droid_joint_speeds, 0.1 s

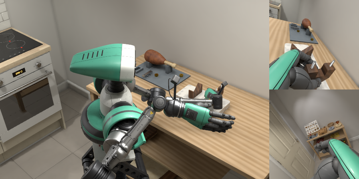R joints 89 123 -33 138 82 -65 119, 347 -399 534, 88 28 -38, 34 -94 8, 96, tips 15 -12 123, 21 106 124, 4 106 125, -13 107 122, -28 104 102. L joints 52 3 -37 58 -39 -107 156, 637 261 113, 68 49 -54, 56 -83 -6, 19, tips 14 -29 124, 20 -63 125, 4 -63 125, -13 -62 122, -28 -59 109. Torso joints 304. Base. Camera -97 -1328 1325, 13 82 -56, 98 -19 -6

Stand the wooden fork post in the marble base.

[0.00, 0.00, -0.01, 0.00, 0.00, 0.00, 0.00, 0.00, 0.000, 0.000, 0.000, 0.000, 0.000, 0.000, 0.000, 0.000, 0.000, 0.000, 0.000, 0.000, 0.000, 0.000, 0.000, -0.02, -0.02, 0.00, -0.06, -0.01, 0.04, 0.05, 0.96, 0.000, 0.000, 0.000, 0.000, 0.000, 0.000, 0.000, 0.000, 0.000, 0.000, 0.000, 0.000, 0.000, 0.000, 0.000, 0.000, 0.000, 0.000, 0.00]
